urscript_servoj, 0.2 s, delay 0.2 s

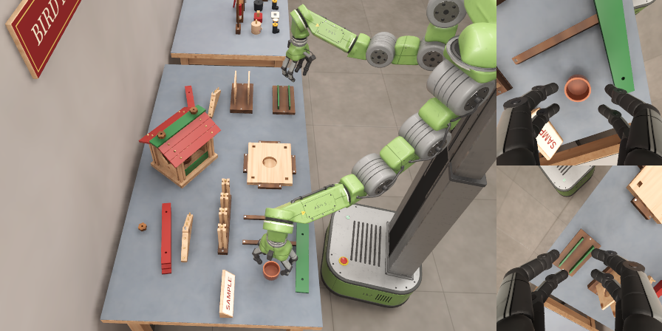R joints 10 -7 70 43 130 135 67, 526 -269 200, -1 1 -100, 60 80 0, 47, tips 18 -37 147, 18 26 147, -18 26 147, -18 -26 147. L joints 40 13 31 49 37 -113 -17, 453 510 78, -1 0 -100, -97 24 1, 70, tips 18 46 147, 18 -40 147, -18 -40 147, -18 40 147. Torso joints 829. Base. Camera 417 1068 1254, 14 -61 -78, -97 -23 1
servoj([0.1666, -0.1180, 1.2201, 0.7461, 2.2749, 2.3519, 1.1767]) # right
rq_move(159) # right
set_thumb([0.018, -0.037, 0.147]) # right
set_index([0.018, 0.026, 0.147]) # right
set_middle([-0.018, 0.026, 0.147]) # right
set_ring([-0.018, -0.026, 0.147]) # right
servoj([0.6995, 0.2219, 0.5380, 0.8534, 0.6501, -1.9786, -0.2885]) # left
rq_move(114) # left
set_thumb([0.018, 0.046, 0.147]) # left
set_index([0.018, -0.040, 0.147]) # left
set_middle([-0.018, -0.040, 0.147]) # left
set_ring([-0.018, 0.040, 0.147]) # left
set_torso([0.829])
set_base([0.000, 0.000, 0.0000])

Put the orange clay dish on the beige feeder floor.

servoj([0.1716, -0.1103, 1.2111, 0.7479, 2.2771, 2.3417, 1.1808]) # right
rq_move(205) # right
set_thumb([0.018, -0.026, 0.146]) # right
set_index([0.018, 0.015, 0.145]) # right
set_middle([-0.018, 0.015, 0.145]) # right
set_ring([-0.018, -0.015, 0.145]) # right
servoj([0.6994, 0.2752, 0.4580, 0.8168, 0.5980, -1.8763, -0.4184]) # left
rq_move(115) # left
set_thumb([0.018, 0.043, 0.147]) # left
set_index([0.018, -0.043, 0.147]) # left
set_middle([-0.018, -0.043, 0.147]) # left
set_ring([-0.018, 0.043, 0.147]) # left
